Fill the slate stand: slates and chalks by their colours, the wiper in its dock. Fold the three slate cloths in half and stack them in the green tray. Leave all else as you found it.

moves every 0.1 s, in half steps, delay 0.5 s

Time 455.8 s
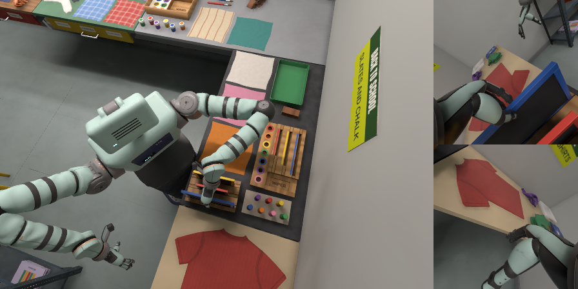C569 R389739214492599509566512426081t513490603i518589604m503590605e339634250 L476724269500600501523499597004t514471605i524454605m502453605e532680345

L500454503
L498444504
L497434503t501473487i503517492m501508496
L498428501
L500424503
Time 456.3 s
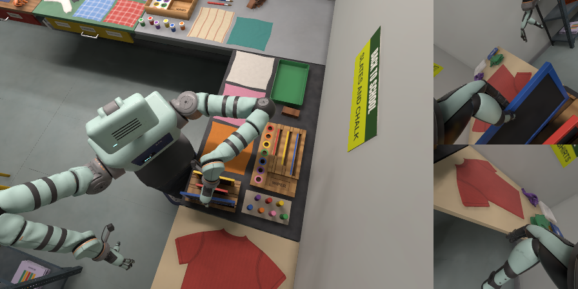C569 R389739214492599509566512426081t513490603i518589604m503590605e339634250 L476717269500600500523501597003t513469605i513452605m502454605e532675346

L500426503
L500432503
L498442501
L498458501
L500472503
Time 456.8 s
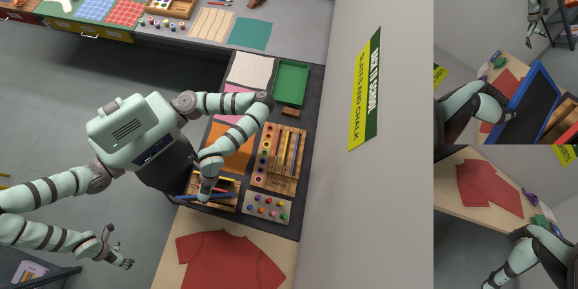C569 R389739214492599509566512426081t513490603i518589604m503590605e339634250 L476701269500600500523500597003t515469604i518452605m505453605e529666348

L500484503
hold
Lt500474487
hold
L501496504
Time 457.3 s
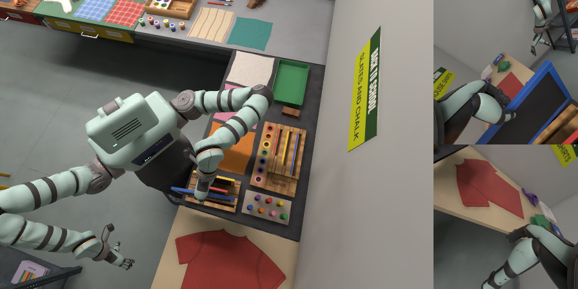C569 R389739214492599509566512426081t513490603i518589604m503590605e339634250 L476687269500600500523500597004t514469605i519452605m505453605e527659348

L509496508500496500500
L519496513500492500500t502473488i498516493m499511495
L531494521500486500500
L542492527500482500500
L551492532500478500500m500512494
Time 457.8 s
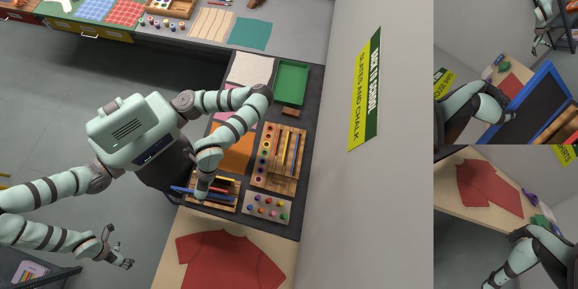C569 R389739214492599509566512426081t513490603i518589604m503590605e339634250 L476686269500600500523500597004t513469604i519452605m505452606e527659348

L558494534502476499500
L560494536502476499500
L558492534500474500500
L558492534500474500500
L558492534502476499500
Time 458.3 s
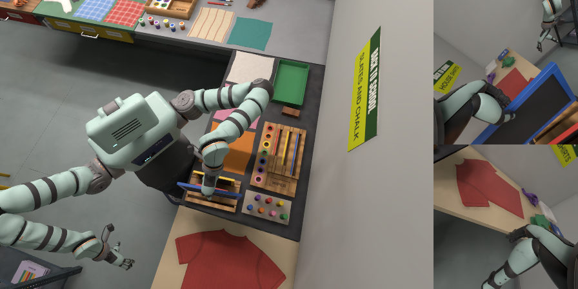C569 R389739214492599509566512426081t513490603i518589604m503590605e339634250 L484685273500600499511501599004t512469605i519453605m504452606e528659358

L558492534502476499500t504473487
L558492534500474500500
L558494534499474498500
L558496534500476497500
L558498534502476499500
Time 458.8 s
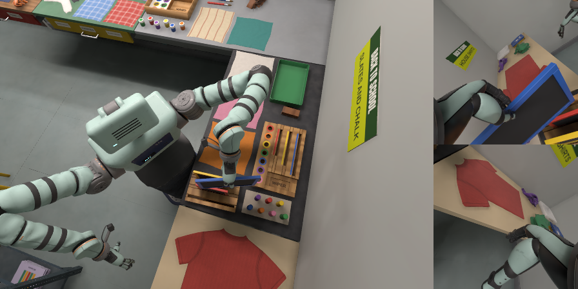C569 R389739214492599509566512426081t513490603i518589604m503590605e339634250 L501685283500600500487500599004t512469605i518453605m503452606e527660373

L560498533502476499500
L558498532500476500500
L557500533500478500500m501512493
L558502534502478499500
L558504534502478499500
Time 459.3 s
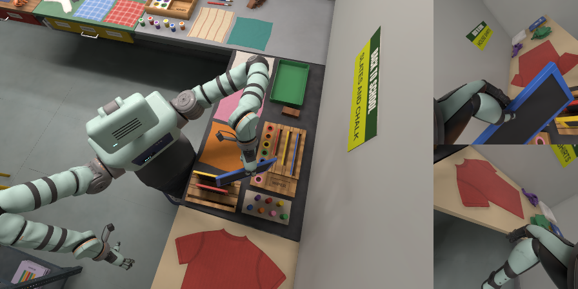C569 R389739214492599509566512426081t513490603i518589604m503590605e339634250 L518684292500600500464500593004t512469605i518453605m503452606e525662384

L557506533500478500500
L557506533499478498500
L557506533500480497500
L557506533502480499500
L556508531500478500500
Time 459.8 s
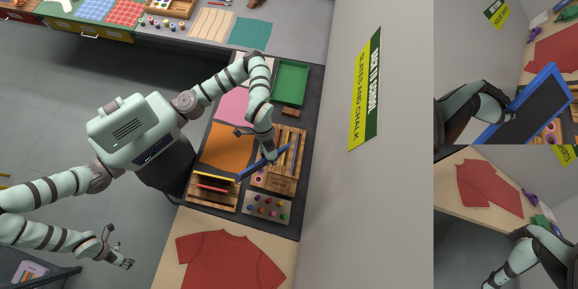C569 R389739214492599509566512426081t513490603i518589604m503590605e339634250 L535685301500600500444500583004t513469605i518453605m504453605e523664392

L557508530499478498500
L556508531500480497500
L557508533502480499500
L557506533500478500500
L557506533499478498500
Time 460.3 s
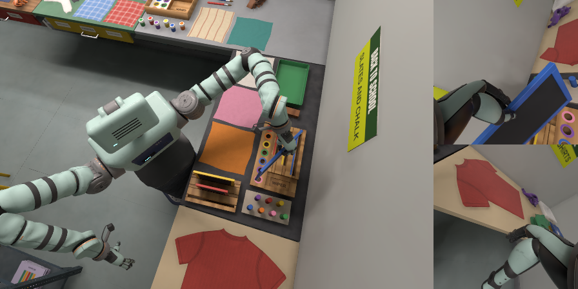C569 R389739214492599509566512426081t513490603i518589604m503590605e339634250 L552689309500600500428500570004t513469605i518453605m504453605e521666396

L556508531500480497500
L556508531502480499500
L552512530502480499500
L546518526499482498500
L535528520499486498500
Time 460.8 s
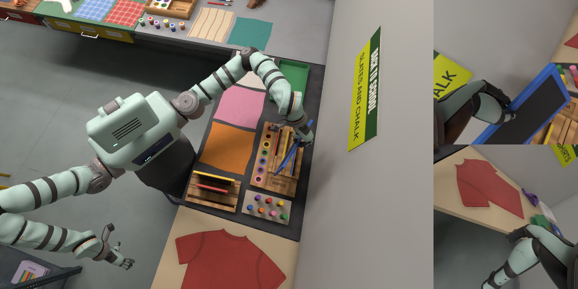C569 R389739214492599509566512426081t513490603i518589604m503590605e339634250 L568692318499600500416500554004t513469605i518453605m504453605e520667397

L522536513502490499500
L511538507
L503538503
L498538501499500498500
L496534501
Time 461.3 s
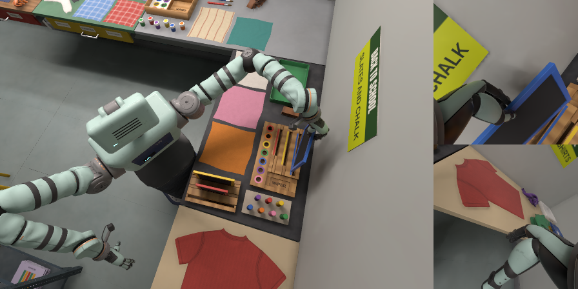C569 R389739214492599509566512426081t513490603i518589604m503590605e339634250 L583697326500600500407500538004t513469605i518453605m504453605e522668396

L496528501
L498520501
L497508500
hold
hold
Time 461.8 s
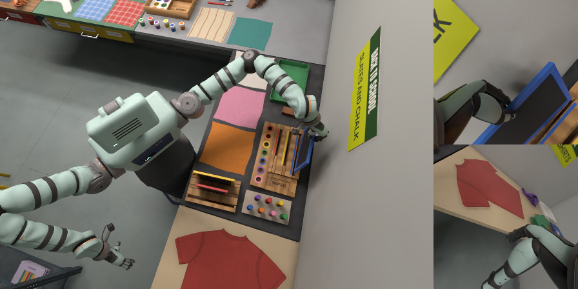C569 R389739214492599509566512426081t513490603i518589604m503590605e339634250 L586710327500600500406500535004t513469605i518453605m504453605e522670397

hold
hold
hold
L496492498
hold
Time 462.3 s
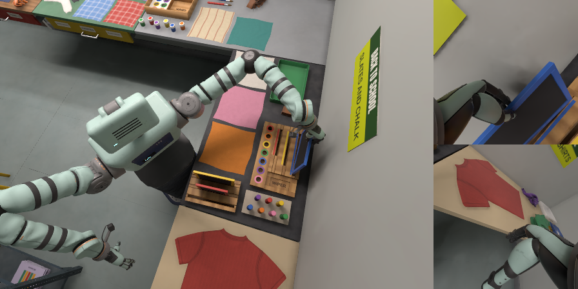C569 R389739214492599509566512426081t513490603i518589604m503590605e339634250 L586714327500600500406500535004t513469605i518453605m504453605e522670397

hold
hold
L497498500500498500500
L496502501500496500500
L497504503499496498500
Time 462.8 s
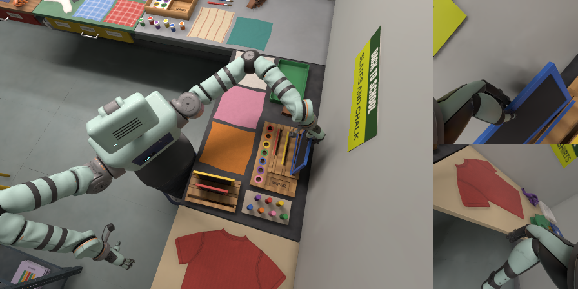C569 R389739214492599509566512426081t513490603i518589604m503590605e339634250 L586714327500600500406500535004t513469605i518453605m504453605e522670397

L497504503499496498500
L496504501499496498500
L496502501499496498500
L498498501500496500500
L498496501
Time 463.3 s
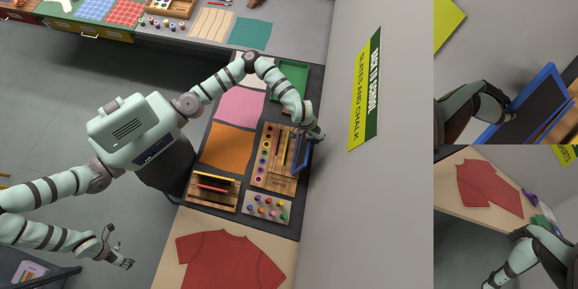C569 R389739214492599509566512426081t513490603i518589604m503590605e339634250 L586715327500600500406500533004t513469605i518453605m504453605e522671397

hold
hold
L494498500
L496504498
L497508500
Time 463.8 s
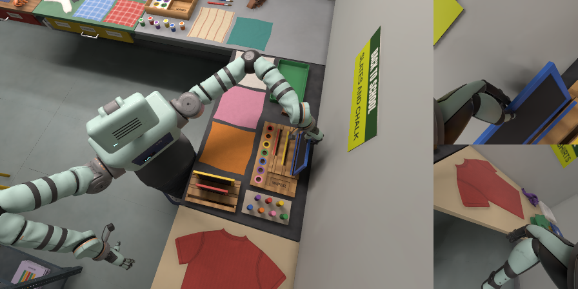C569 R389739214492599509566512426081t513490603i518589604m503590605e339634250 L586717327501600499404501530004t513469605i518453605m504453605e522671397

L497510500
L496510501
L496510501
L498510501
L498510501
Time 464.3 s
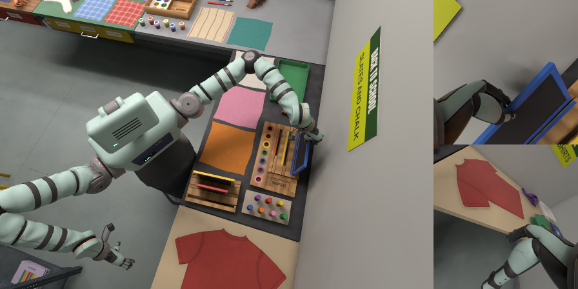C569 R389739214492599509566512426081t513490603i518589604m503590605e339634250 L586718327501600499404501530004t513469605i518453605m504453605e522671397

L497508500
L497508500
hold
hold
L498498501t503479491i498512494m500509495
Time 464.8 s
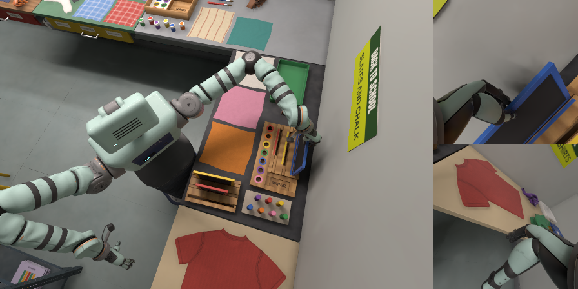C569 R389739214492599509566512426081t513490603i518589604m503590605e339634250 L586722327501600499405501530004t513469605i518453605m504453605e522672397

L498498501t501493498i499504499m500503499
Lt500501500i500499500m500499500
Lt500501500i501498500
Lt500501500i501498500m500498500
Lt500502500i501498500m500498500
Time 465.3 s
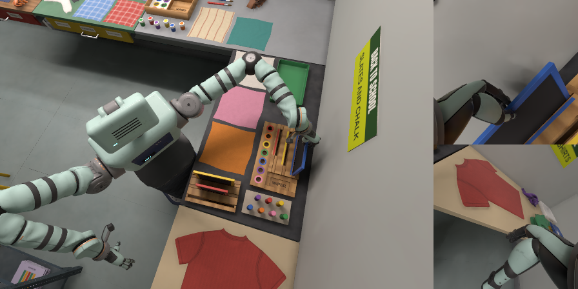C569 R389739214492599509566512426081t513490603i518589604m503590605e339634250 L585724327501600499405501530005t513470605i517453605m504453605e523672397

Lt500506499i501495500m500494500
Lt500510499i500491500m500490500
Lt500507499m500492500
Lt500504500i499495500
hold
hold
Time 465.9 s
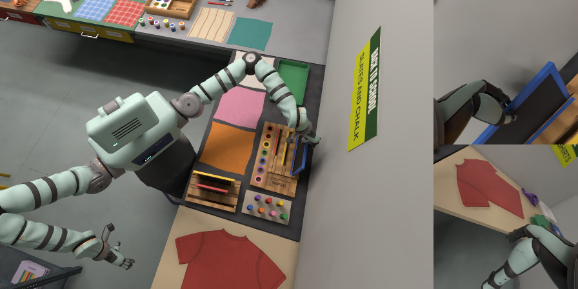C569 R389739214492599509566512426081t513490603i518589604m503590605e339634250 L586725327501600499404501530012t513473605i519449605m504449605e523672397

hold
hold
hold
hold
L497486500
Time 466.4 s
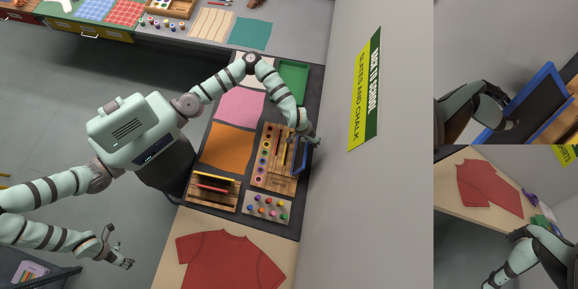C569 R389739214492599509566512426081t513490603i518589604m503590605e339634250 L586725327501600499404501530026t513480605i518441605m504441605e522672397

L497474500
L498464501
L496458501501502502500t500501500i500499500m500499500
L489452499501504502500
L479452494500508500500
L457466487500516500500
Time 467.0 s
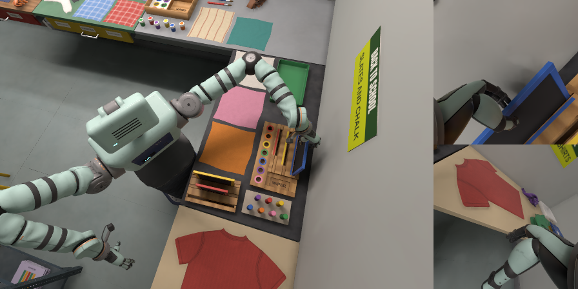C569 R389739214492599509566512426081t513490603i518589604m503590605e339634250 L585723327501600499405501530026t513480605i518441605m504441605e522672397

L436480481500526500500
L425490480501530502500
L420494477501532502500
L418496475500534500500
L418498475498534501500
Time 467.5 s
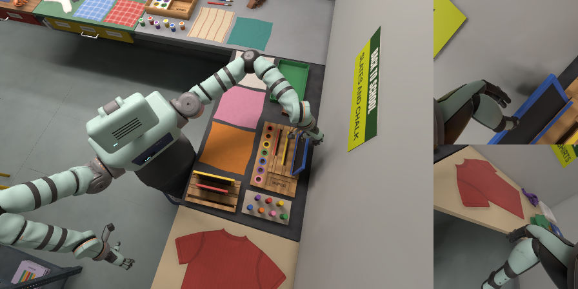C569 R389739214492599509566512426081t513490603i518589604m503590605e339634250 L582712326500600499406500534028t513481605i518440605m504440605e521670399

L417498476500534503500
L417496476500534503500t500501500i500499500m500499500
L418496475500534500500
L418498475500534500500
L417498476500534503500
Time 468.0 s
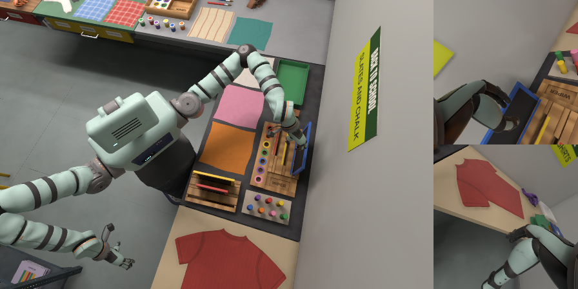C569 R389739214492599509566512426081t513490603i518589604m503590605e339634250 L562710319501600500420501560028t513481605i518440605m504440605e516667404

L415498475500536503500
L417496473500536503500
L418496475500534503500
L418496475498534501500
L417498476498534501500t500501500
